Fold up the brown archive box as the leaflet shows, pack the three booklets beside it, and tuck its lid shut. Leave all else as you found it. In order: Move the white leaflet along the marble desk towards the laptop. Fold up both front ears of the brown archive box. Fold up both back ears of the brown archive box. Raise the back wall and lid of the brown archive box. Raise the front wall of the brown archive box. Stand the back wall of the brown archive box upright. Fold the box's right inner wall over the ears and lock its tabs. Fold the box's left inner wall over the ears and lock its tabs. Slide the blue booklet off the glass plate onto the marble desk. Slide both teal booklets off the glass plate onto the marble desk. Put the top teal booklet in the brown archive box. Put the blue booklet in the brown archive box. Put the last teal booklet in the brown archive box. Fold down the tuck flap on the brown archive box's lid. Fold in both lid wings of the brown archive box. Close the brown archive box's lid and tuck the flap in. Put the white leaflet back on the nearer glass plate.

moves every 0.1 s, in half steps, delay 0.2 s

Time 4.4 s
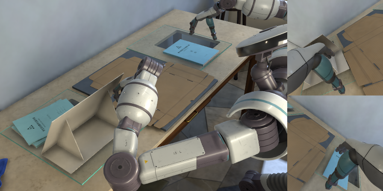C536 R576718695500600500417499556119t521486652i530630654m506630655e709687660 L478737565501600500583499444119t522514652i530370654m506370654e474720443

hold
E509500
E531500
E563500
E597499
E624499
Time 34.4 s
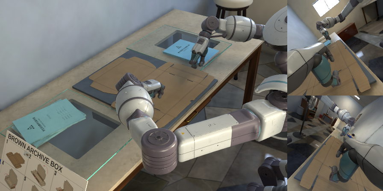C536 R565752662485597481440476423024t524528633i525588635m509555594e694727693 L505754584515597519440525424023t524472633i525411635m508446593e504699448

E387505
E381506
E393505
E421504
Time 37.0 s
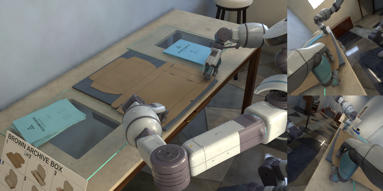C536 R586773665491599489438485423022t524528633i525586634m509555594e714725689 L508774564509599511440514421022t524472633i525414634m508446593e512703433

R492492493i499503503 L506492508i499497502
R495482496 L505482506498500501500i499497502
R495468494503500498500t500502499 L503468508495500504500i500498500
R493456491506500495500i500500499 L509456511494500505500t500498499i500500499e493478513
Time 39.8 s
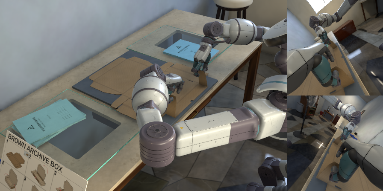C536 R568747643488598486438482424024t525527633i525589635m509555593e693725694 L525748587510598515440518422024t524473633i525411636m508446593e504695449

R486496597500500497500 L403494489e498500507
R482532600503500498500 L399530495496500501500
R481550599503500498500 L399550495
R482554598503500498500 L401554493497500502500
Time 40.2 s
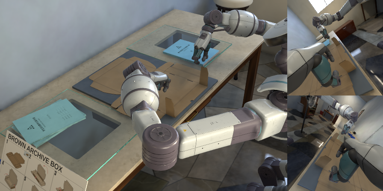C536 R567745663489599487438483423024t525527633i525589635m509555593e693723694 L506745583510599513440516422024t524473633i525411636m508446593e504695449

R482562590503500498500 L405560495498500504500e490518526
R481570580 L415568498498500504500e489518529
R482580568 L427576501e489524531
R482582555 L442580504e491528530
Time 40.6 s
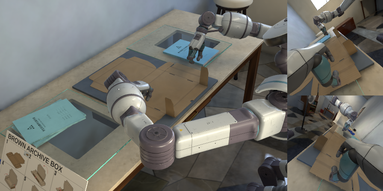C536 R564758683491599488438485423024t525527633i525589635m509555593e688728693 L485758582509599511439515422024t524473633i525411636m508446593e502700454

R487574533 L464572503e494526522
R494554515 L486554501e497520512
R500528503 L497528500
hold
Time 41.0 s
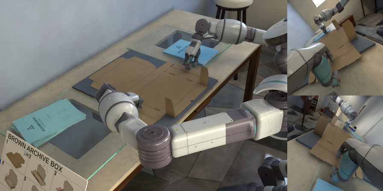C536 R561773691491599488438485423024t525527633i525589635m509555593e685733692 L477773582509599511439514422024t524473633i525411636m508446593e501705459

hold
hold
R495504494t500500501i500500501 L504502505
R491504489 L509502511
R490504487t499500500 L508502514
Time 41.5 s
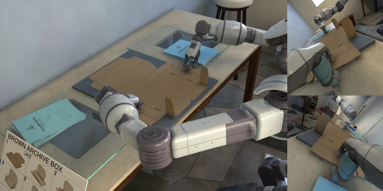C536 R561773691491599489438486423024t524528633i525588635m509555593e685733692 L477774582508599511439514422023t524473633i525412635m508446593e501706459

R491502489 L507500512
R493494491 L506492508i499498501
R495484494502500499500 L506482505498500501500t500499500
R494472492503500498500t500501500e494482505 L508470507497500502500i500499500
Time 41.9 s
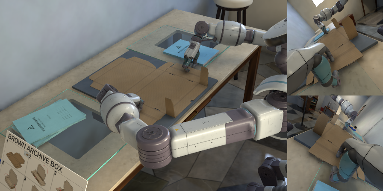C536 R560773689491599489438486423024t524527633i525588635m509555593e683734692 L479774584508599511440514422024t524473634i525412635m508446593e500706460

R493462488506500495500 L510460513494500505500
R487452480506500495500 L516454521494500505500e495468516
R479450473506500495500t500503499 L521450527494500505500t500497498
R473452465t500504498 L529452534t500496498
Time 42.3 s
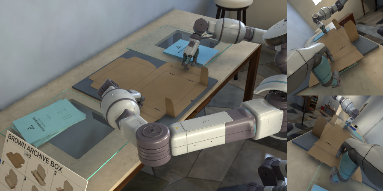C536 R559767688494599492437490423026t524526635i525588636m509555593e681729693 L479767586506600508439510421026t524475635i525411636m508446593e500701462

R468458459 L533458540t500495497
R464460454497498502500t500505497 L536460546503500498500
R461458449494498505500t500505498 L539458551506500495500t501495498e494486525
R457464445492500506500t500505498e466498499 L545464554508500494500e492486529
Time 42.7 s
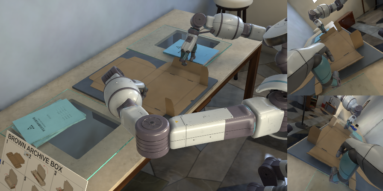C536 R553756681495600494437492423025t524526634i525588636m509555593e675727694 L485757592504600506439507421025t524474633i525411635m508446593e499697466

R455472442492500506500e465500497 L547474557508500494500t500496499i500501500e493494533
R452486438492500506500e462508494 L548486562508500494500e493502536
R452500438492500506500t500503500e463516491 L548500562508500494500e491510537
R453512443492500506500e467522490 L545514558508502494500e494516535
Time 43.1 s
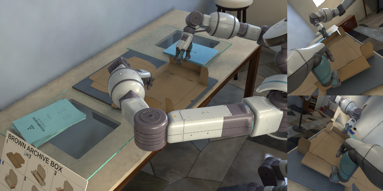C536 R544749669491599489438486423022t524529632i525588636m509555593e667727693 L494750604508599511440513421023t524472632i525411635m508446593e497695473

R459520451492500506500t500501501e471524489 L541522552508500494500t501499501e496520531
R469522463494500505500t500500501 L531522539506500495500e497520522
R481512479495500504500t500499501 L516512523505500496500t501501502e499514511
R499480521t500498502 L479480496t501502502e501496494
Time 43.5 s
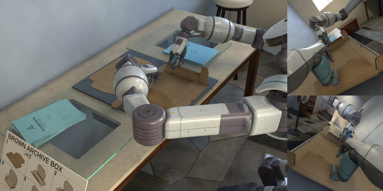C536 R534752658487598484438480424020t524531632i525588636m509555593e660731691 L503753616512598515440520422020t524469631i525412635m508446593e496698480

R513450566502500499500t500497502 L441450473500500500500t500503502e502482486
R510450594t500496501 L413448469t500503502e501484494
R495470605 L397470479498500501500t499503501e498494514
R476494610502500499500t499498500 L387494494497500502500e497500532
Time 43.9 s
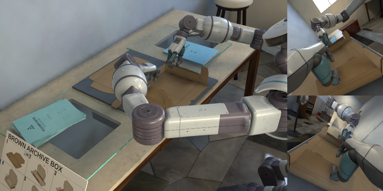C536 R535746665487598484438479424022t525529634i525589636m509555593e660727692 L496746614512598517440521423022t525471634i525412635m508446593e496696479

R465510611505500496500 L387510507497500502500e495504555
R467528604505500496500t499500500 L391528506495500504500e497510558
R476538597506500498500 L400540499494500505500t500499499e499514557
R492558587508500497500t500501500 L415556488e498520547
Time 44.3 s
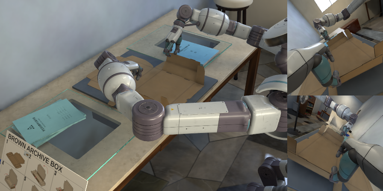C536 R530745689488598484438480424025t524526634i525589636m509555593e650724691 L472746613512598515440519423024t524473634i525412635m508446593e496697489

R503574576 L427574478495498504500e500528533
R511588560505502496500t500501500 L442592471495498504500e500536520
R513594543 L459592476496500505500e501538512
R511580524 L478580484e502534506
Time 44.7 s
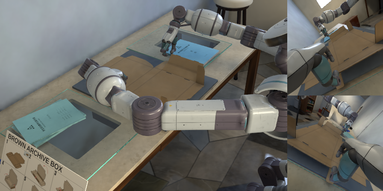C536 R529756705490599487438483423024t524527634i525589636m509555593e645724689 L456757610510599512440516422023t524472633i525412635m508446593e496702496

R506556508 L494556495
R502526499i500501500 L502526499
R500512497 Li500499500
Li500498500
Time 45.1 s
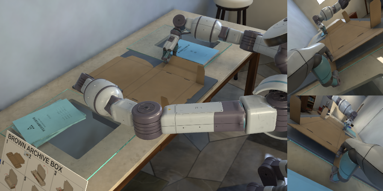C536 R531774711491599488437485423023t524528633i525587635m509555593e645730688 L451774607508599511440514422022t524472633i525413635m508446593e496709498

hold
R499502498t501499500 L501500502
R498488501 L498488504i500498501
R494476505i500503500 L492474506
